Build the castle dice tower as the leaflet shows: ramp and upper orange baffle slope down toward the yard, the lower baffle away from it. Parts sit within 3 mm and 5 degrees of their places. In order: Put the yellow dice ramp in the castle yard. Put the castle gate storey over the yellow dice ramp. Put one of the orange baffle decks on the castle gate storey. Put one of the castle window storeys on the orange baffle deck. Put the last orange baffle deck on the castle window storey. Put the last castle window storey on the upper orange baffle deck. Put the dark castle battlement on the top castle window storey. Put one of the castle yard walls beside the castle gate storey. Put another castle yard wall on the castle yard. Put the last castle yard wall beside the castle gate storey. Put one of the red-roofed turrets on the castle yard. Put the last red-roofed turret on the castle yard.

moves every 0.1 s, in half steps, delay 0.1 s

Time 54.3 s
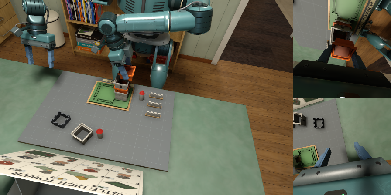C551 R407641398495593463401501516074e378597486 L497640395534594494516500599059e552577401

L480506489
L485506490499502502500
L490508494
L497510497
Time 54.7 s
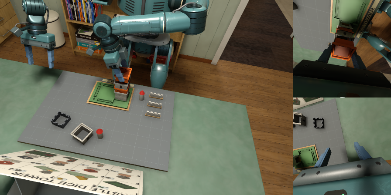C551 R407641398495593463401501516074e378597486 L493641393534594494516500599059e548578402

L498510501
L500512500
L500512500
L500508500
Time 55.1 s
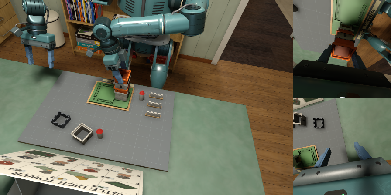C551 R407641398495593463401501516074e378597486 L492643392533594494517501599059e548579402

hold
hold
R503504489500502500514 L500502500500500500515
R508506477500504500500 L500500500
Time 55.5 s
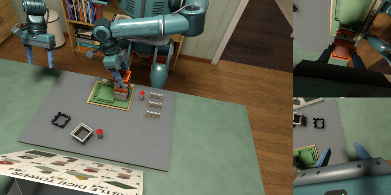C551 R407641398495593463401501516074e378597486 L492644392533594494517501599059e548580402

R512512455502506499500 L500490500
R517516435502510499500e515512429 L504476499500498500500
R529520417502512499500e526512408 L518462497501492504500
R536520407502514499500 L538456496501484510500
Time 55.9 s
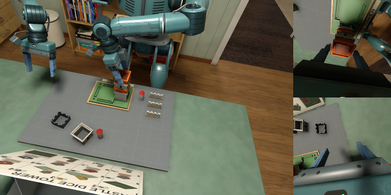C551 R411644387493593465402501522088e380599475 L493641392534594494516501599074e548579402

R546522404502514499500 L566464492501470518500
R552522404502514499500 L585478491501456527500
R559522409502514501500 L598490487498450530500
R565522415502514499500 L604492485496450530500
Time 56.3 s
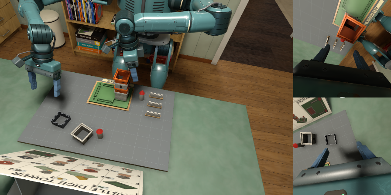C551 R420649367490594468405501531088e390602454 L507635391519598501491501600074e567575400

R572526422502514499500 L607492482494450529500
R576526429502514499500 L607494482492450529500
R581528434502516499500 L607496480489450526500e643510564
R585532441502516499500 L609496480486450525500
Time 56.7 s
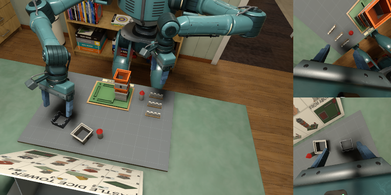C551 R435655351487595471409500541088e406605435 L529634387498600498456500590074e599578406

R582536450502514499500 L610496477482450524500
R572534461501510498500 L610498477482450524500
R557530474499508498500 L606502477481452520500
R541524484500506500500 L596504479482458516500
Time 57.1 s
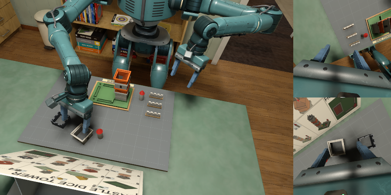C551 R452662342485596474413500549088e425607424 L552633383484597482427500568074e625582424

R523516492500504500500 L575506485484466511500
R511508495 L555504489488476508500
L531504491493486504500
L513502496
